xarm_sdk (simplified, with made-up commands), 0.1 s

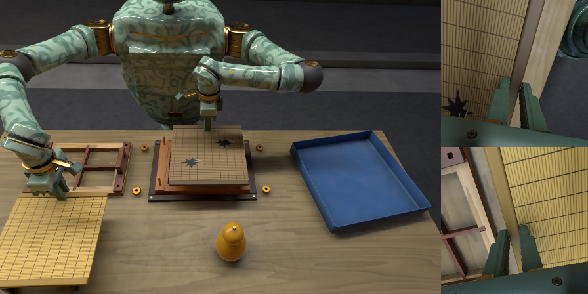R 593 -270 109, 1 1 -100, 100 0 1, 15. L 334 123 104, -1 0 -100, -100 1 1, 15. Base. Camera 1026 94 800, -65 7 -76, 5 100 5
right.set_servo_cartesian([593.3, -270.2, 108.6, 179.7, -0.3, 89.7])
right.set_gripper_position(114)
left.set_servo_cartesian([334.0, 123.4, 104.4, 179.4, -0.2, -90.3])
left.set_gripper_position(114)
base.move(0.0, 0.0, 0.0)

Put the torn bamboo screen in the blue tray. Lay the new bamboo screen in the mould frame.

right.set_servo_cartesian([571.7, -237.9, 114.0, 179.7, -0.3, 89.8])
right.set_gripper_position(1)
left.set_servo_cartesian([336.7, 152.8, 111.9, 179.9, 0.0, -89.3])
left.set_gripper_position(1)
base.move(0.0, -0.2, 0.0)
